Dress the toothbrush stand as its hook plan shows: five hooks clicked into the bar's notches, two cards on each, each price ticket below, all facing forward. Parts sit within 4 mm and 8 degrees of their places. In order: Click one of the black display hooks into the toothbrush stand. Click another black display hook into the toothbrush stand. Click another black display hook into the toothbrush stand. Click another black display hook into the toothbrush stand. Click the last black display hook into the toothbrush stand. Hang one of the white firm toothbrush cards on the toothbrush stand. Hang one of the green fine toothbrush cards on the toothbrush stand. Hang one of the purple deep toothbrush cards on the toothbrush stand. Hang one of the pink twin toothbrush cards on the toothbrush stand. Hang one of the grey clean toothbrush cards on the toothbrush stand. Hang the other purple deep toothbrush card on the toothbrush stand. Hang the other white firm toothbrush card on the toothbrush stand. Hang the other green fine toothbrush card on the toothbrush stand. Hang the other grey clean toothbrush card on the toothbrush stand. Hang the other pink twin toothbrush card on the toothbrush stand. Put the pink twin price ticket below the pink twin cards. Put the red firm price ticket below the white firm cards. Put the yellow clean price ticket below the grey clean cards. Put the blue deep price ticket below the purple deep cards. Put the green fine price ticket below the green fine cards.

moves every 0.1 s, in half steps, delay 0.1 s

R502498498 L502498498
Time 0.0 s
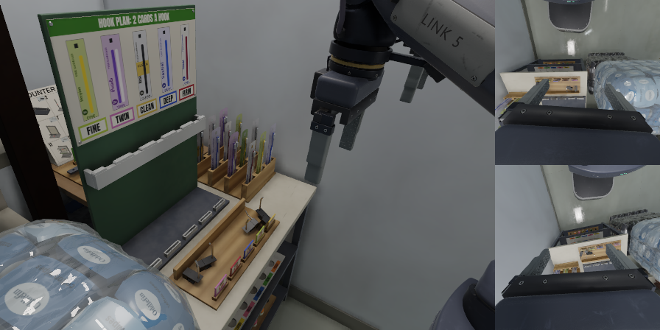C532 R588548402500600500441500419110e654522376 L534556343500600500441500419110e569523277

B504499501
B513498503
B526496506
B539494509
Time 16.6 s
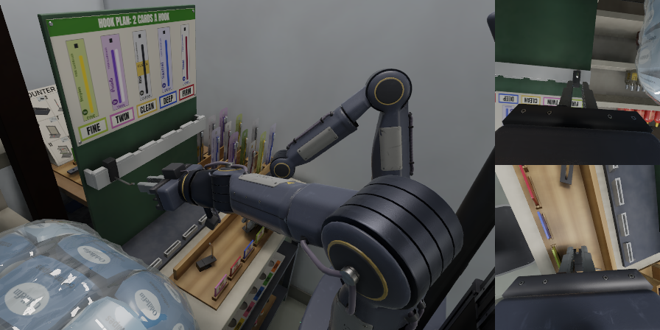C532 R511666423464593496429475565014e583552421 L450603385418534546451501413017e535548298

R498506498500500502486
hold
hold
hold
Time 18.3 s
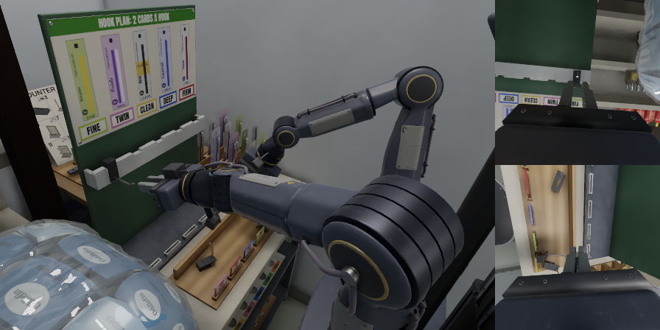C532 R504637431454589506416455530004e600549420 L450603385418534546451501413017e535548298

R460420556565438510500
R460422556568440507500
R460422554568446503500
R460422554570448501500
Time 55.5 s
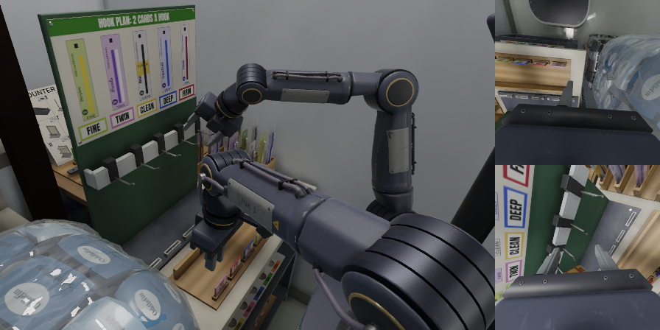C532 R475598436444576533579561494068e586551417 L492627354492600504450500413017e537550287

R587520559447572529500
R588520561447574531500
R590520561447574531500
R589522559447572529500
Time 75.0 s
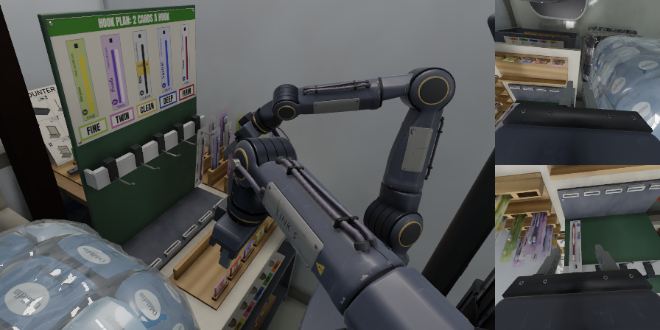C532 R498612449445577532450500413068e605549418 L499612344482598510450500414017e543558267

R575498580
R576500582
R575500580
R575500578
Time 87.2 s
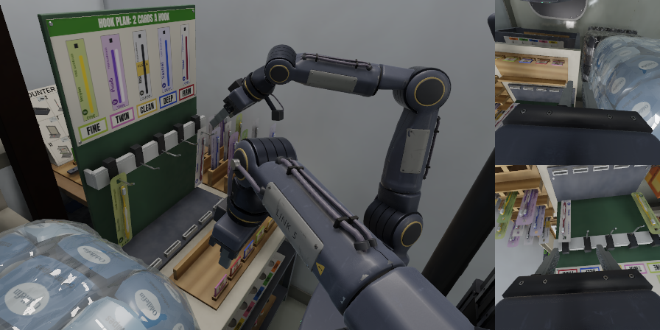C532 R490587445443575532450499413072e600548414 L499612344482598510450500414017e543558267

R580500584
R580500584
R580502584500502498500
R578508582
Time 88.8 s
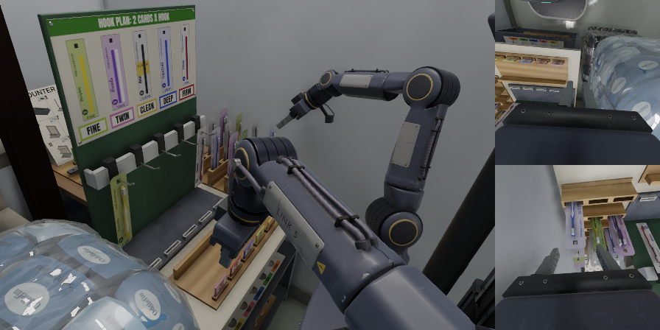C532 R540616507445577533450501413072e608550422 L499612344482598510450500413017e543558267

hold
R498498498
hold
hold
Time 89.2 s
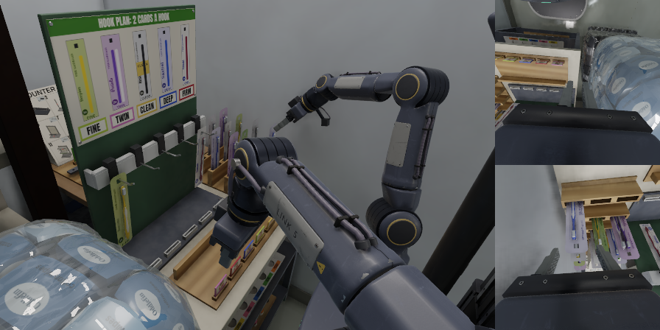C532 R538619509445577533450501413072e604550423 L499612344482598510450500414017e543558267

hold
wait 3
R500498496
hold
hold
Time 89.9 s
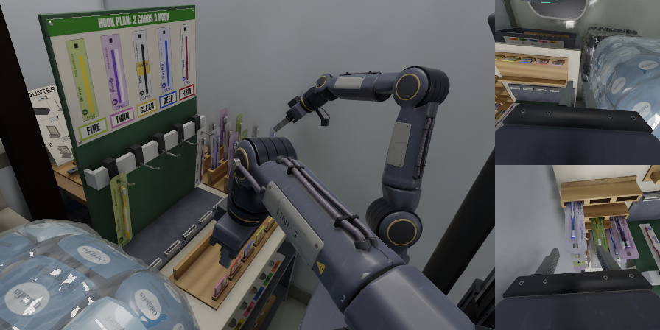C532 R538619508445577533450501413072e604550423 L499612344482598510450500413017e543558267

hold
R493512505500500500492
R485524511
R477534514
R474536516
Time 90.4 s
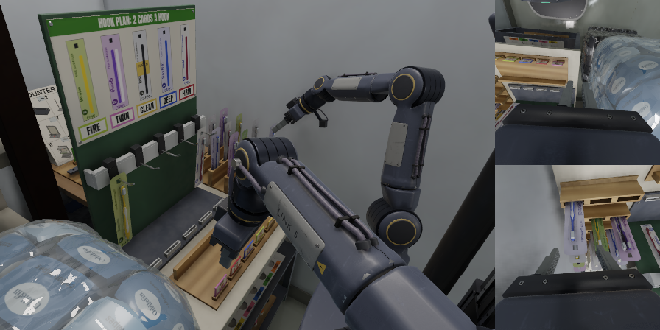C532 R536622510445577533450501413072e601551424 L499612344482598510450500413017e543558267

R478534516
R483528512
R491516505
hold
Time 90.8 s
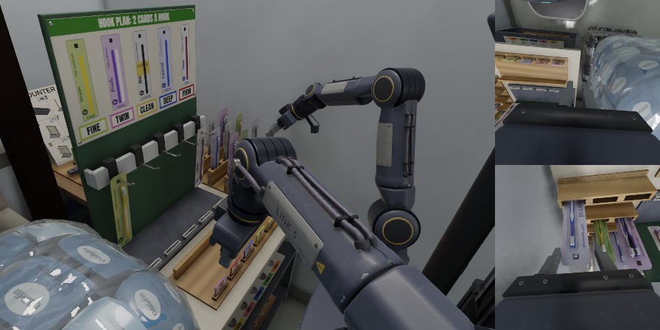C532 R531629513445577533450501413064e593553428 L499612344482598510450500414017e543558267

R502498498
hold
R500498498500500500482
hold
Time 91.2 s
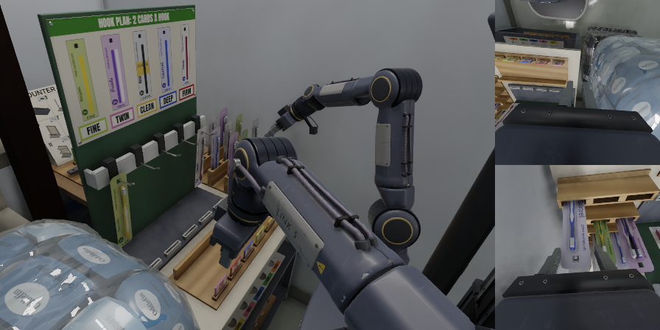C532 R531630513445577533450501413064e592553428 L499612344482598510450500414017e543558267

hold
hold
R502494500
R502480500
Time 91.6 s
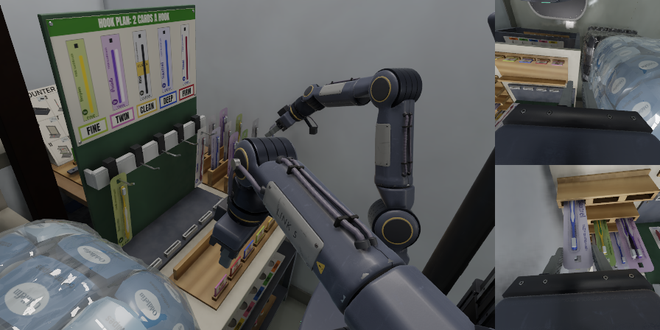C532 R531630513445577533450501413053e592553428 L499612344482598510450500413017e543558267

R502460498
R502432498
R500412496
R495402489e514490475
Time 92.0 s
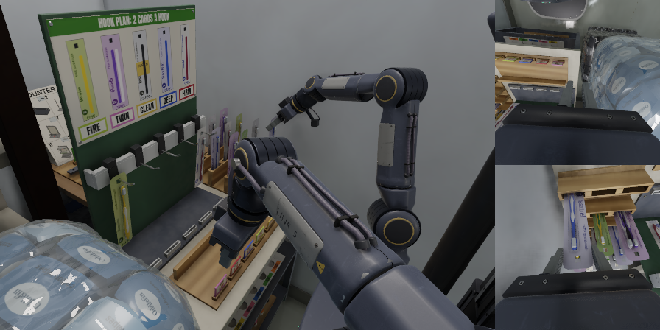C532 R531620513445577533450501413053e594552426 L499612344482598510450500413017e543558267

R486406479e513492475
R467440450e519490472
R451474427
R441498410
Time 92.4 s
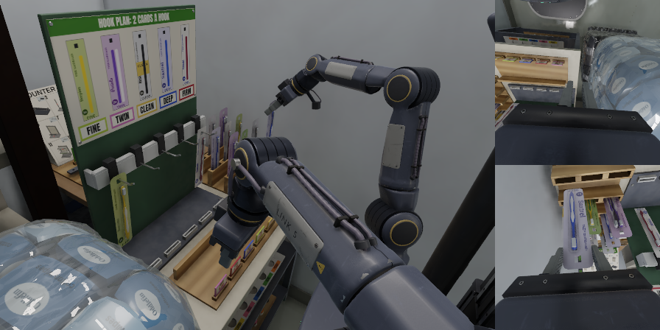C532 R526605506445577533450501413053e598550421 L499612344482598510450500413017e543558267

R437504407
R437506407498500500500
R437508407e489494467
R439506410e482494462
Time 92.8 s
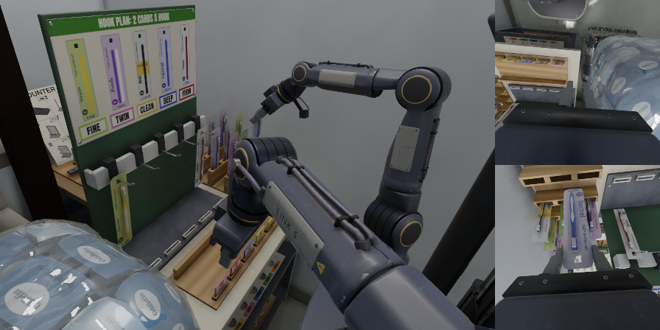C532 R513606487445577533450501414053e601548415 L499612344482598510450500413017e543558267

R439506410e476494459
R441506410e470494457
R439506408e465496452
R441504410e463500450
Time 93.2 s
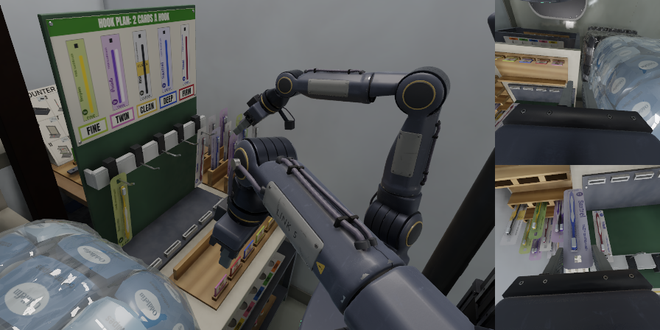C532 R500607468446577533450501414053e596547407 L499612344482598510450500414017e543558267

R439504410e459504448
R440506412498500500500e457506448
R438506412e455508447
R437508421e452512453
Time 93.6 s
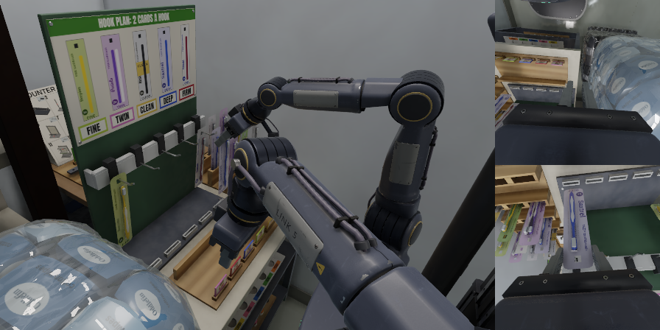C532 R487609450446578532449500414053e588547396 L499612344482598510450500413017e543558267

R441506442e451516463
R452506473
R466504501
R483502510
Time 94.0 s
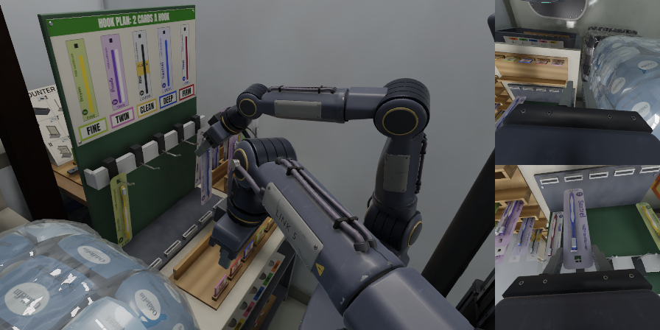C532 R476610440446578532450500414053e578550388 L499612344482598510450500413017e543558267

R495500506
hold
hold
hold
hold
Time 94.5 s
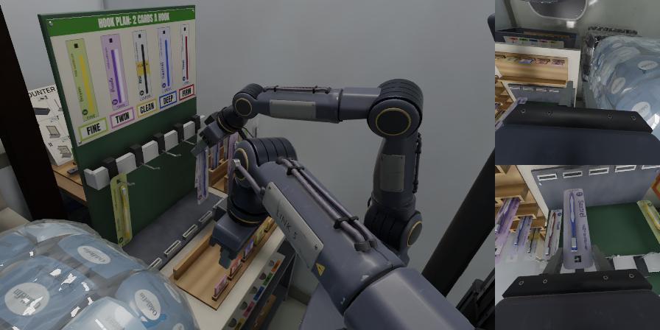C532 R474611441446578532450500414053e575551389 L499612344482598510450500414017e543558267

R502498500
R498500504
R491504509
R483508512500500502500
R479510514
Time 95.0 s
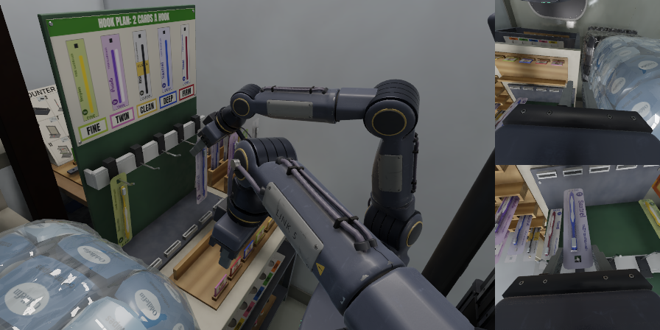C532 R472611442446578532450500414053e574552389 L499612344482598510450500413017e543558267

R479510514500500504500
R479510514
R477508514500498504500
R472504517500500504500
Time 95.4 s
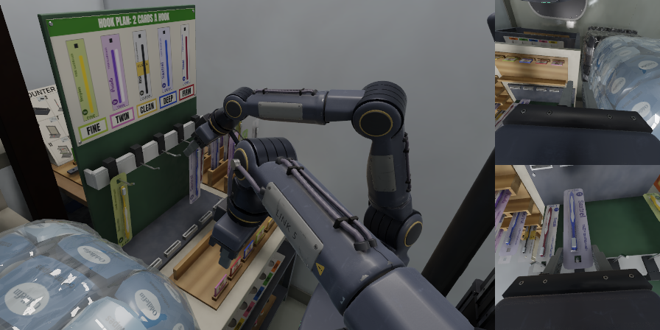C532 R467614445444577532450499414053e569553391 L499612344482598511450500413017e543558267

R470500519501500506500
R470500517501500506500
R479500512
hold
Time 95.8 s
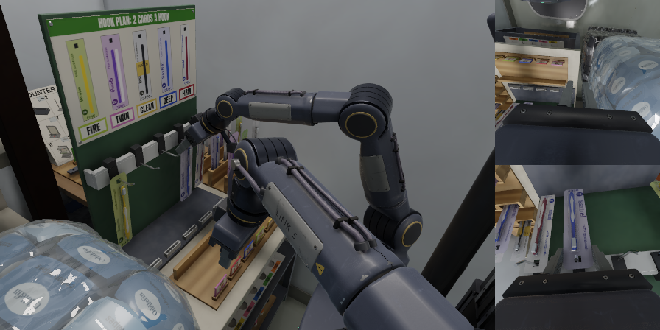C532 R460615448442575532450498413053e564556394 L499612344482598510450500413017e543558267

hold
hold
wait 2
R504498502
hold
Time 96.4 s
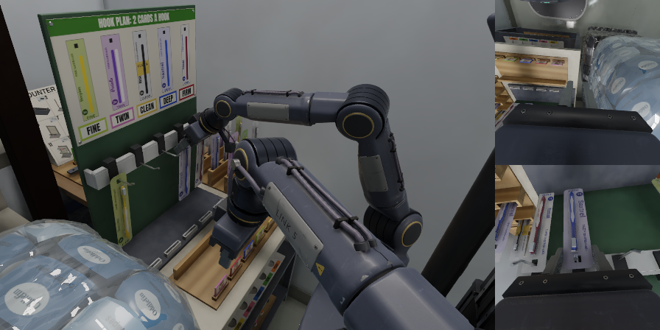C532 R460615449441575532450498413053e563557394 L499612344482598510450500413017e543558267

hold
hold
R502498500500500500515
R502498500500500500512
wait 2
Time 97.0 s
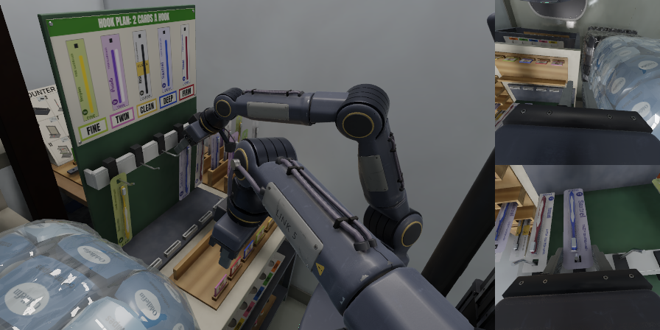C532 R460615449442575532450498413053e563557395 L499612344482598510450500413017e543558267

hold
hold
R506498499
R517492492
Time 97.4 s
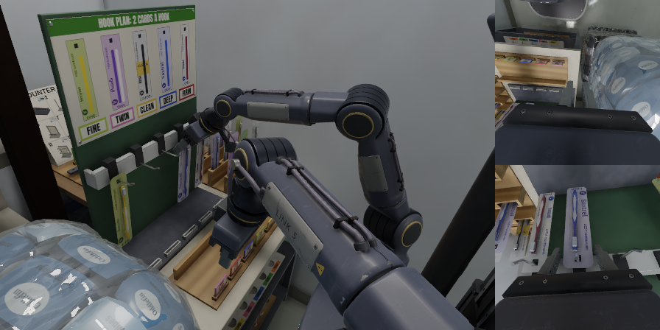C532 R460615449442575532450498413065e563557395 L499612344482598510450500413017e543558267

R530484485500500502503
R548472479
R564460480500500500500
R570448503500500498500
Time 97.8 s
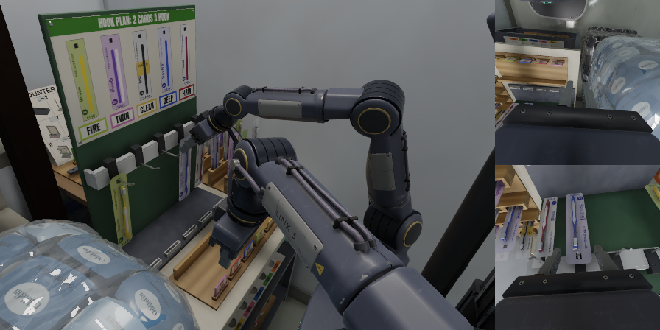C532 R467611446441574532450497413066e569553393 L499612344482598510450500413017e543558267

R569442533
R569454559500500498500e551484529
R572472569500500496500
R575490574
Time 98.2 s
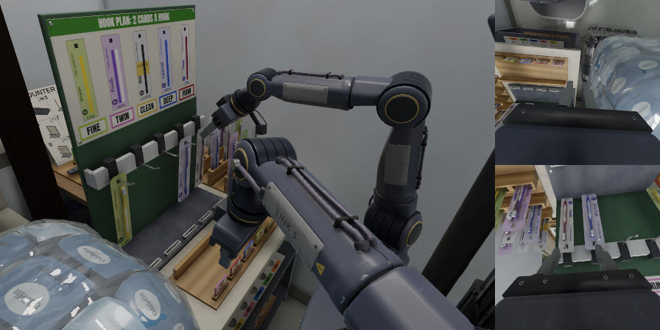C532 R481601453442575532450498413068e582549396 L499612344482598510450500414017e543558267

R577500578
R575508576500500498500
R575514574500500496500
R570534569
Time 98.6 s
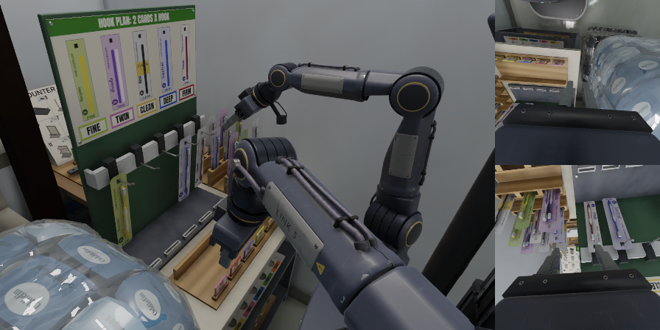C532 R496601469443576532450499413068e592547405 L499612344482598510450500413017e543558267

R558552562
R531564551
R504566541
R487552525500500498500
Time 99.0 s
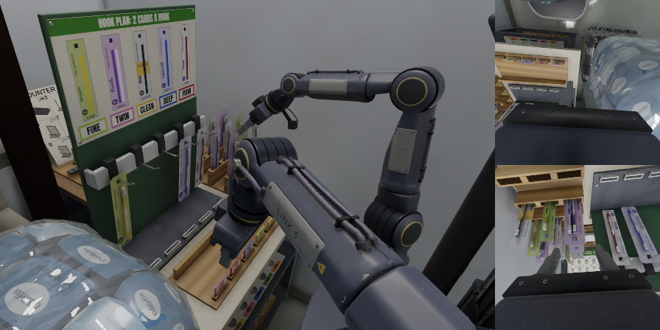C532 R505613482444576532450499413068e597548413 L499612344482598510450500413017e543558267

R484534515
R489512505
R496504502
hold
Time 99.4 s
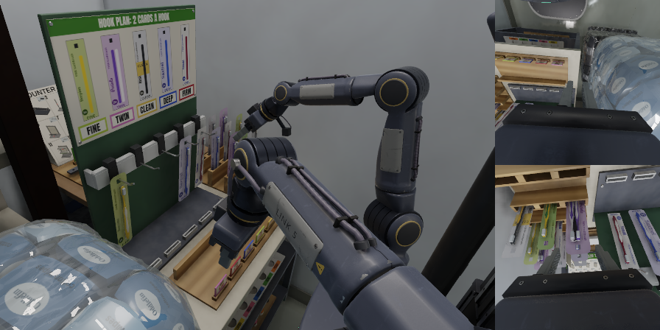C532 R502619485445577532450500413068e589549415 L499612344482598510450500413017e543558267

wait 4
R502498498
hold
hold
R494510503
R485522509
R479532512500502500500
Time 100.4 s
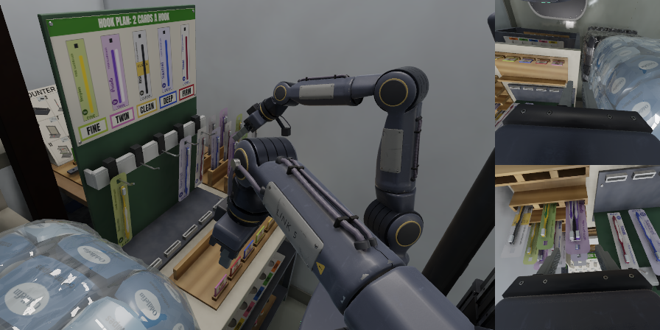C532 R502620485444577532450500413068e588550415 L499612344482598510450500413017e543558267

R477534514
R481530512
R485524511
R491512505
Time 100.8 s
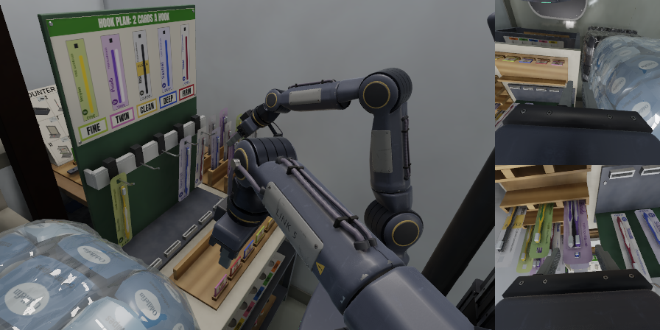C532 R497627488445577532450500414068e581552418 L499612344482598510450500413017e543558267

hold
R502498500
R502498500500500500482
hold
hold
